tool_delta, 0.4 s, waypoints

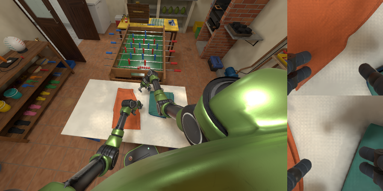R 9 843 587, 0 100 3, 96 -1 28, 64, tips 0 -41 145, 12 40 146, -12 40 146. L -62 871 366, 3 100 -3, 73 0 68, 64, tips 0 41 145, 12 -40 146, -12 -40 147. Base. Head -26 57. Camera 968, 0 85 53, 100 0 0

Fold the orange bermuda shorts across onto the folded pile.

R448434537495502439501t500500500i500500500m500500500 L637427525500503444501t500501500i500500500m500500500 B500500500
